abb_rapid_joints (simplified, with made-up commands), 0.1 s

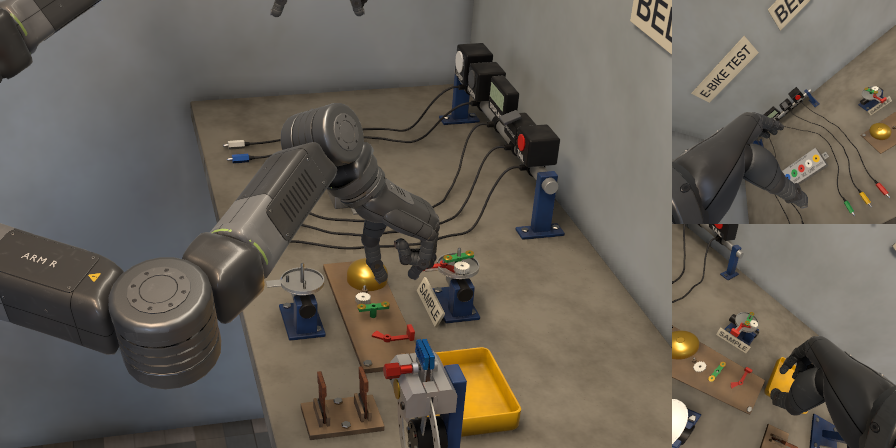R joints 95 37 -75 94 -120 81 -128, 607 -152 138, -1 0 -100, 100 5 -1, 15, tips 15 25 124, 16 65 125, 6 44 74, -10 40 66, -21 39 59. L joints 117 44 -69 89 77 -98 42, 556 237 338, 0 0 -100, -100 0 0, 96, tips 15 12 123, 21 -106 124, 4 -106 125, -13 -107 122, -28 -104 102. Torso joints 200. Base. Camera 339 -1277 884, 14 85 -51, 99 -15 2
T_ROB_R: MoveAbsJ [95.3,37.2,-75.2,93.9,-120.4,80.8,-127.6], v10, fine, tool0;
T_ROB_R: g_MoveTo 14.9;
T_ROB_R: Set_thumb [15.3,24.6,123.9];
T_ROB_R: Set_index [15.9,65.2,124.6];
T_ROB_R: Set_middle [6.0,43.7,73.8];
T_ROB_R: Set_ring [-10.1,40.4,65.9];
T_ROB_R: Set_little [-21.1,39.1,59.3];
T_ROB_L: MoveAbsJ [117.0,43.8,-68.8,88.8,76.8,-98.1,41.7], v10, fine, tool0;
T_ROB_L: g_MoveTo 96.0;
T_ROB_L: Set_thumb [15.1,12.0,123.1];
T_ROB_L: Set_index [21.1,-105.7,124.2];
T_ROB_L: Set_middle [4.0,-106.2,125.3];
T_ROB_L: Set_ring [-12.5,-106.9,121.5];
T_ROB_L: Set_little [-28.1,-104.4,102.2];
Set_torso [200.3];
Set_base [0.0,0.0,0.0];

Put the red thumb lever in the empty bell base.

T_ROB_R: MoveAbsJ [91.2,33.3,-77.6,89.6,-125.0,75.7,-126.4], v400, fine, tool0;
T_ROB_R: g_MoveTo 6.0;
T_ROB_R: Set_thumb [16.3,34.6,122.0];
T_ROB_R: Set_index [16.9,58.2,122.6];
T_ROB_R: Set_middle [6.0,43.7,73.5];
T_ROB_R: Set_ring [-10.2,40.4,65.4];
T_ROB_R: Set_little [-21.1,39.1,58.2];
Set_base [0.1,0.0,0.0];
